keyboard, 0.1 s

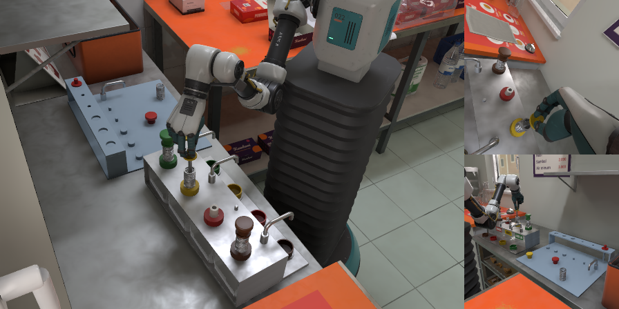R -51 778 877, -1 100 -1, -33 -1 -94, 4, tips 15 35 124, 24 53 125, 7 56 125, -10 43 56, -22 42 51. Base. Camera 1834, 5 67 74, 100 -7 0

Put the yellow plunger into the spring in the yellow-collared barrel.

> f3 x4
